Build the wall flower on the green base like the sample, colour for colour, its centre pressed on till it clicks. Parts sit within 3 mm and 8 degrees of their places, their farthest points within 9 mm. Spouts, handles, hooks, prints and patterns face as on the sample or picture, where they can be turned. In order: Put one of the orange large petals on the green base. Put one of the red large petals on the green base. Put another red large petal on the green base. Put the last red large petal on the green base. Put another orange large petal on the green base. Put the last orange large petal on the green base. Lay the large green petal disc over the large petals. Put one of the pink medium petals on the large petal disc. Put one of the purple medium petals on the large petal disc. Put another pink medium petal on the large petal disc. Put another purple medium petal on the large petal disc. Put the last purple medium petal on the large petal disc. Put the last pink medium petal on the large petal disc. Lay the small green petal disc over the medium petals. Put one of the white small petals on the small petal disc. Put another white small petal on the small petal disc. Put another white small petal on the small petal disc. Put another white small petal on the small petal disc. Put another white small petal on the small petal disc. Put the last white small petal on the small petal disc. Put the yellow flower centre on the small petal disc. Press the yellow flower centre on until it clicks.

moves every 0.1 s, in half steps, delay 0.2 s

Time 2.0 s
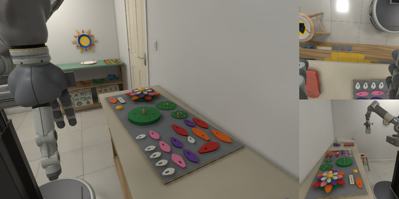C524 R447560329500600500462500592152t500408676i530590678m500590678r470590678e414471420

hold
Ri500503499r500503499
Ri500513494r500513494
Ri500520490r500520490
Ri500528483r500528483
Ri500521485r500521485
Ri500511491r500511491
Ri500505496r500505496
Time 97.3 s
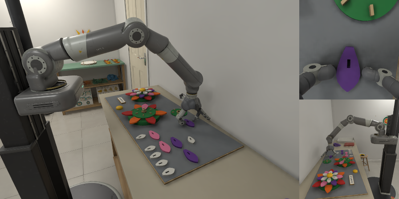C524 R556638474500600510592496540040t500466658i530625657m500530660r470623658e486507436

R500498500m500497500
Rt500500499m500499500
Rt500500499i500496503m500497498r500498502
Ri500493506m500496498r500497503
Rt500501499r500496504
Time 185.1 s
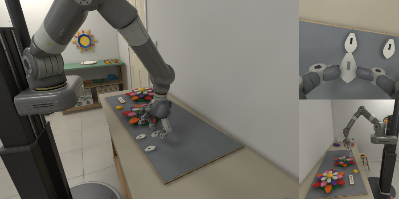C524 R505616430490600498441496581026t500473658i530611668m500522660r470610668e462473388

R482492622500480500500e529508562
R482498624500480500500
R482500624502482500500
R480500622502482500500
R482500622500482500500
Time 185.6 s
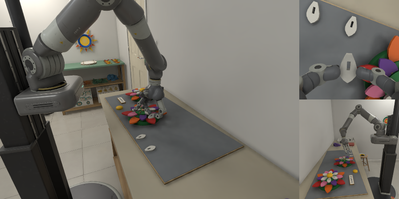C524 R500613461491599495429497570026t500473658i530611668m500522660r470610668e470475407

R482504622500482500500
R482510618500482500500e525534578
R485518604502484500500e522540570
R487526587500486500500e515538565
R490528567500490500500
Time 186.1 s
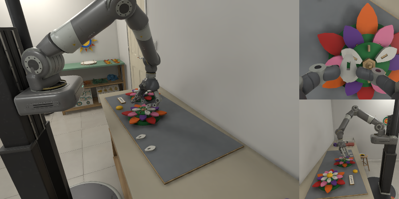C524 R495616497491599493417496556026t500473658i530611668m500522660r470610668e477483430

R492526549502492500500
R496522526
R499514512
R498506504
hold
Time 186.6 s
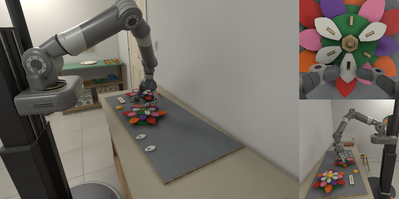C524 R493622508491599493414496551026t500473658i530611668m500522660r470610668e479491440

R500500498
hold
hold
R500504502
R500506504
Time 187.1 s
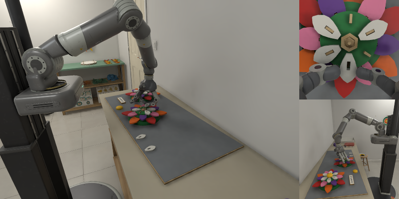C524 R493623509492599493414496551026t500473658i530611668m500522660r470610668e479491440

R500508504
R502506502
R502504498
R502502498
R500504498
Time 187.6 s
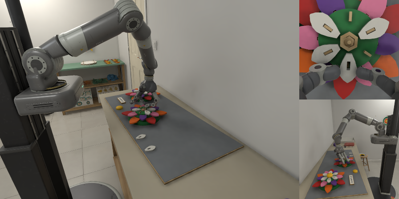C524 R493624509492599493414496551026t500473658i530611668m500522660r470610668e479492441

R500504498
R498504498
R500506500
R500506500
R500504500
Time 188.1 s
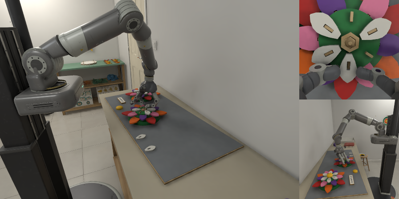C524 R493625509492599493414496551026t500473658i530611668m500522660r470610668e480493441

R500502500
hold
hold
Rt500501500i500503498m500499500
Rt500500501i500501500m500499500
Rt500498500m500502500
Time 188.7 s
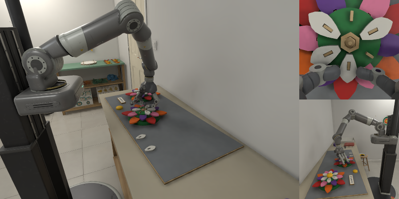C524 R493626509492599493414496551026t500473658i530611668m500522660r470610668e480493441

Rt500497500m500503500
Rt500496500m500505500
Rt500498500i500504497m500504500r500505497
R500498500i500509493m500503500r500509493
Ri500510492r500510492
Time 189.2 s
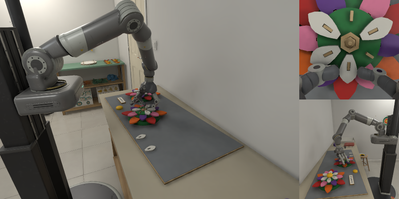C524 R493626509492599493414496551033t500470658i530611668m500526660r470610668e480493441

R500496500i500509493r500509493
R500490500
R499486494i500503497r500503497
R501484484500502498500i500502498r500501499
R501482468500506498500
